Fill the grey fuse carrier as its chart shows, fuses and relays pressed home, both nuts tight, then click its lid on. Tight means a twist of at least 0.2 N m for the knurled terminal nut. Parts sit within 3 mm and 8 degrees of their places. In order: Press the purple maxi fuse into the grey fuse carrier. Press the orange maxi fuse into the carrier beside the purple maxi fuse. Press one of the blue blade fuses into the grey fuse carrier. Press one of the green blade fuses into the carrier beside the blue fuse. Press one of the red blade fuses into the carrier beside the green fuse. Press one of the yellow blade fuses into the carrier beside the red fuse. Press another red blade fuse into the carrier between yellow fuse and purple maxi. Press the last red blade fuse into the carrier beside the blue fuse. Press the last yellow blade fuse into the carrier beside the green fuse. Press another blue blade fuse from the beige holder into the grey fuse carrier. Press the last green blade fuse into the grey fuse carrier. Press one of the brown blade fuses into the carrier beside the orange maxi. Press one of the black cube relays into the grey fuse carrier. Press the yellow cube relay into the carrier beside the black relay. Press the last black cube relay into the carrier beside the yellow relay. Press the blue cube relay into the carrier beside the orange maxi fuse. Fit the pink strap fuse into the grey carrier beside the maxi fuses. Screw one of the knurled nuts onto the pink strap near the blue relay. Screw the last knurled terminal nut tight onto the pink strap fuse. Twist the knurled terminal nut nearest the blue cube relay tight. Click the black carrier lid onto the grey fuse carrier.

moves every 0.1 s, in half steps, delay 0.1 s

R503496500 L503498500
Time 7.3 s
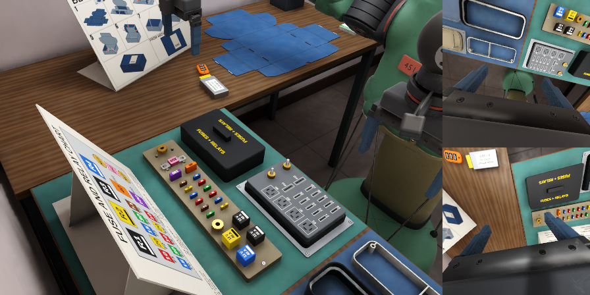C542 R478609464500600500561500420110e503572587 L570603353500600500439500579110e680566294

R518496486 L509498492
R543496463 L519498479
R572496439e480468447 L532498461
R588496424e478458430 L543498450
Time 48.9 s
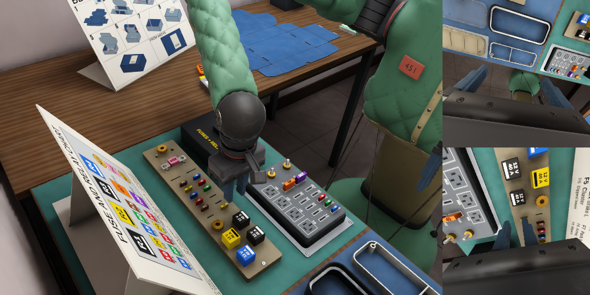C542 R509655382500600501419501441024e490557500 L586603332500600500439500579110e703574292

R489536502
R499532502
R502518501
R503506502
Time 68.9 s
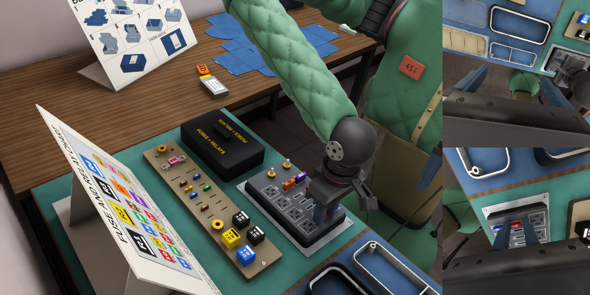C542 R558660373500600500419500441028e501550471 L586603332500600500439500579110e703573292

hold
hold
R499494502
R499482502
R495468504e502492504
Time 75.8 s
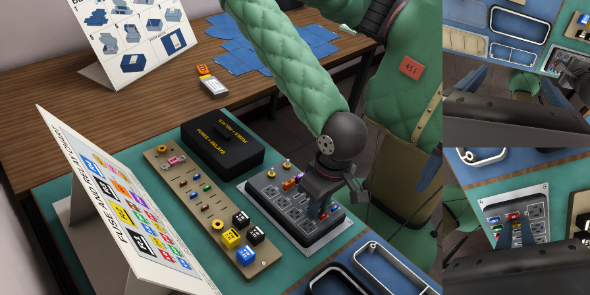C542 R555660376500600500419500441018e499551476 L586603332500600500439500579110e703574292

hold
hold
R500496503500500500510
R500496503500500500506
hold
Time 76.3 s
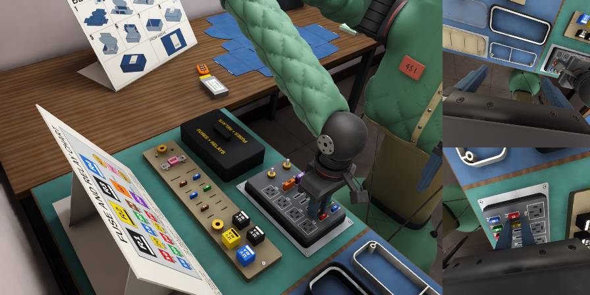C542 R555660376500600500419500441018e500550476 L586603332500600500439500579110e703573292

hold
hold
hold
R500496503
R500482503
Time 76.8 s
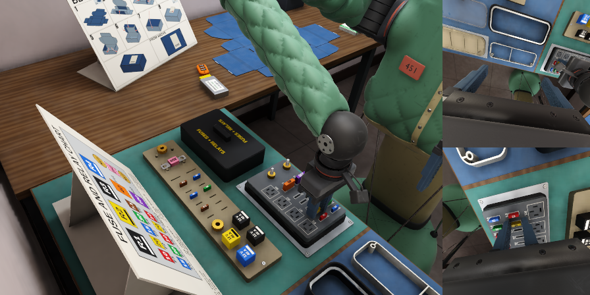C542 R555660376500600500419500441024e500550476 L586603332500600500439500579110e703573292

R495468504
R466468509
R429478517
R395488523e471520561
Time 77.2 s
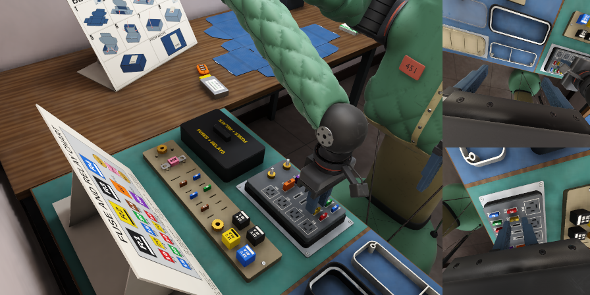C542 R552656377500600500419500441024e499548479 L587603332500600500439500579110e703573292

R374494527e470526565
R367496529e472530564
R364498530e472534559
R367498529e477534550
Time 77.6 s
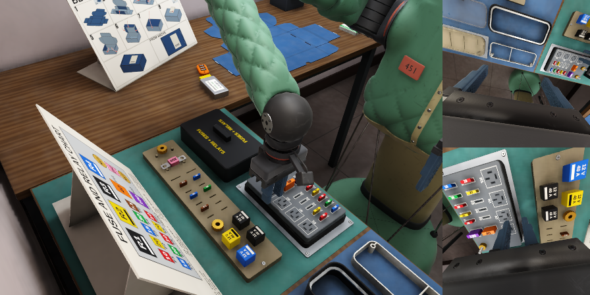C542 R527654382500600500419500441024e493552495 L586603332500600500439500579110e703574292

R371498527e481532541
R382500526e485532533
R400504522e486530522
R429518517e488530506
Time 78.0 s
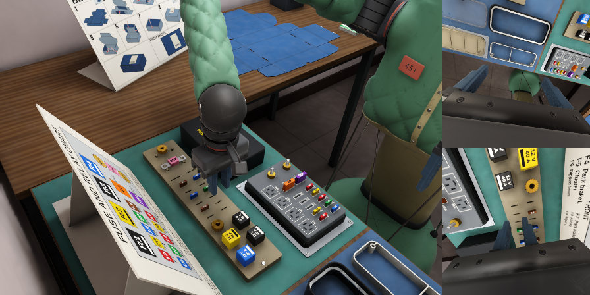C542 R499654387500600500419501441024e489558507 L586603332500600500439500579110e703574292

R452530511e489530494
R479538504
R495536504
R502524504
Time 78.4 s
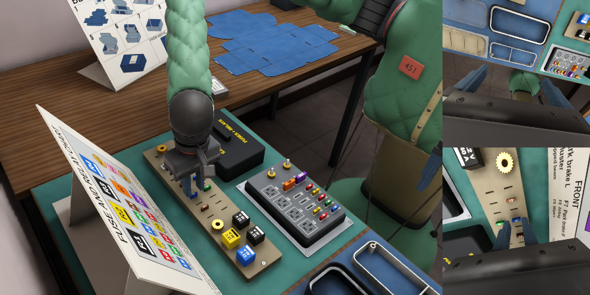C542 R488661390500600500419500441024e487562509 L586603332500600500439500579110e703574292

R502512501
R502504501
hold
hold
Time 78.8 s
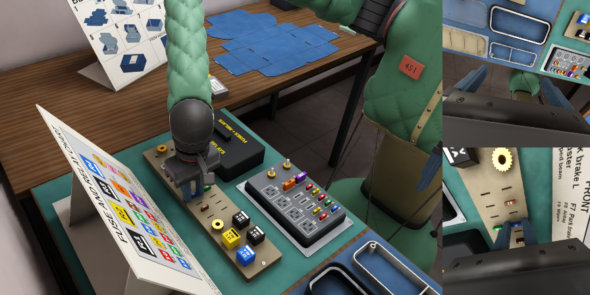C542 R488665390500600500419500441024e486564508 L586603332500600500439500579110e703574292

R500498503500500500486
hold
hold
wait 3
R500492503
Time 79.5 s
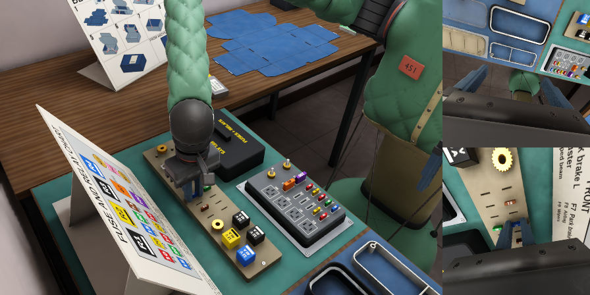C542 R488665390500600501419500441018e486564508 L586603332500600500439500579110e703574292

R500474503
R506454502
R535452497e508480489
R569462492e511476476
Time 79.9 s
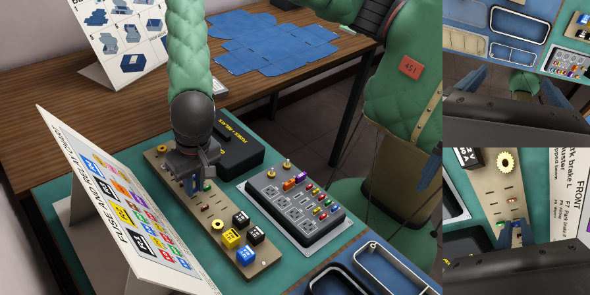C542 R489659390500600500419500441018e487562509 L586603332500600500439500579110e703574292

R601478486e511480463
R621490484e512484451
R628498484e512486444
R629498483e514486438
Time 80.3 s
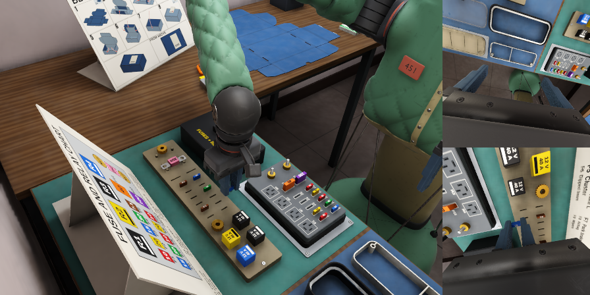C542 R511655386499600501419500441018e490556504 L587603332500600500439500579110e703574292

R628498484e518486433
R628498484e521488430
R614498486e521490433
R597502488e518494436
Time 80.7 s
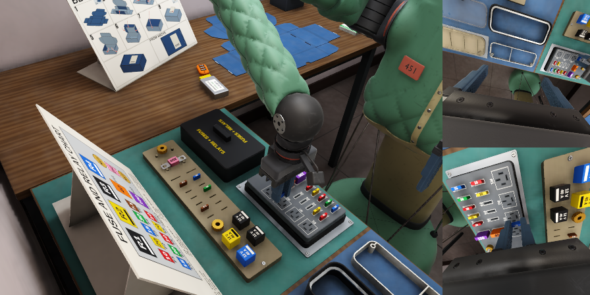C542 R539655382499600500419500441018e495551491 L586603332500600500439500579110e703574292

R569504492e512502451
R544506496e507508465
R522506501
R506506502
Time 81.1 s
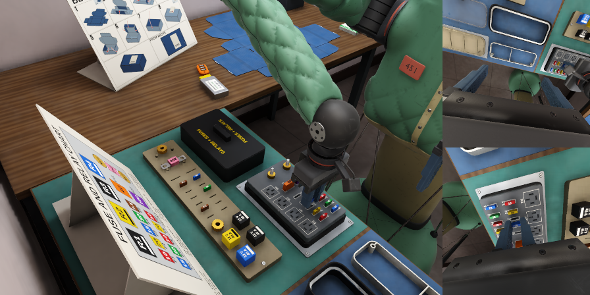C542 R552657380500600501419500441018e498548482 L586603332500600500439500579110e703574292

hold
hold
hold
R500500503
R500502503
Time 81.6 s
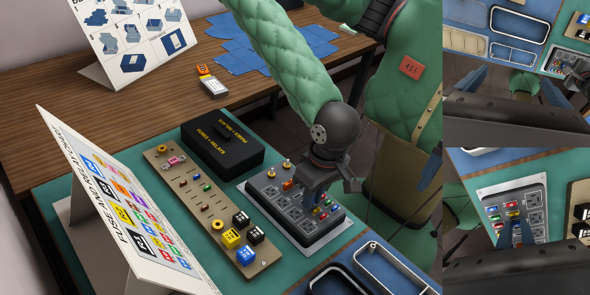C542 R552658380500600501419500441018e498549481 L586603332500600500439500579110e703574292

R500510503
R502518501
R502524501
R500532503
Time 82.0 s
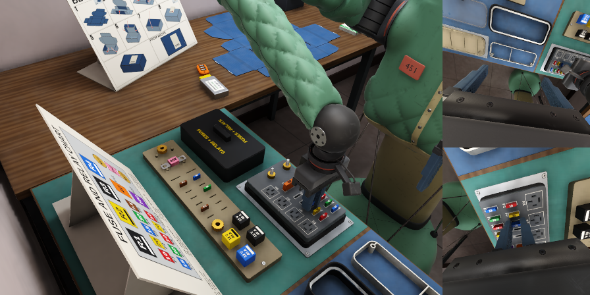C542 R552659380500600501419500441018e498550480 L586603332500600500439500579110e703573292

R500532503
hold
R500522503
R500512503
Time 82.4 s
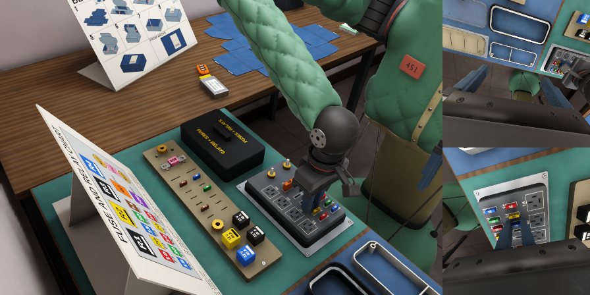C542 R552660380499600500419500441018e498551480 L587603332500600500439500579110e703574292

R500504503
R500498503
hold
hold
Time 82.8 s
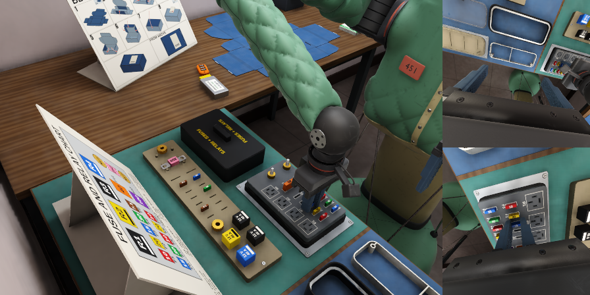C542 R552660380500600501419500441018e498551480 L586603332500600500439500579110e703574292

R502498501500500500510
R502498501500500500506e500506490
Re500504493
hold
